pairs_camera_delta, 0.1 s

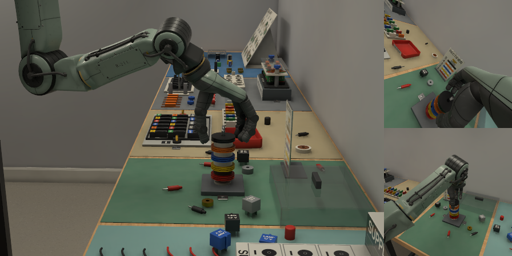R 70 14 1289, 1 96 29, 94 -10 32, 67, tips 19 13 148, 27 99 150, 5 99 150, -16 99 146. Camera 515, 0 -96 -29

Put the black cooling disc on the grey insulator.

position x=-1 y=+1 z=+1 grip=-2 thumb thumb_x=+0 thumb_y=+3 thumb_z=+0 index index_x=+0 index_y=-2 index_z=+0 middle middle_x=+0 middle_y=-1 middle_z=+0 ring ring_x=+0 ring_y=-2 ring_z=+0
